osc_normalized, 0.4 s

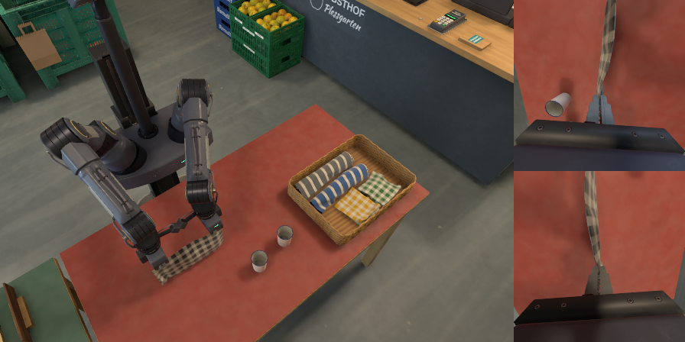R 573 -229 159, 9 0 -100, 100 -1 9, 2. L 574 -36 160, 10 0 -99, -99 0 -10, 2. Base. Camera 1092 -213 1216, -48 34 -80, 59 81 -1

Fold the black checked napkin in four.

[0.000, 0.000, 0.000, 0.000, 0.000, 0.000, 0.95, 0.000, 0.000, 0.000, 0.000, 0.000, 0.000, 0.95, 0.000, 0.000, 0.000]
